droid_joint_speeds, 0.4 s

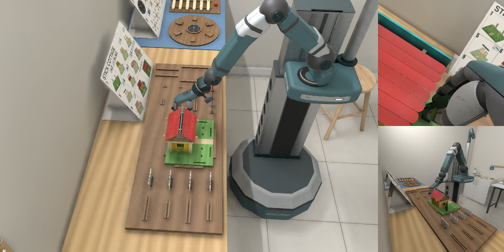R joints 79 40 112 -13 18, 200 -568 84, 20 -7 -98, -5 -100 6, 11, tips 15 33 124, 20 59 126, 4 60 125. Torso joints 629. Base. Camera 1255 -483 1258, -65 -3 -76, -6 100 1

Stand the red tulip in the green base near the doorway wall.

[0.00, -0.06, 0.01, 0.05, 0.00, 0.82, 0.000, 0.004, 0.000, 0.001, -0.004, 0.000, 0.000, 0.000, 0.000, 0.000, 0.000, 0.000, 0.000]
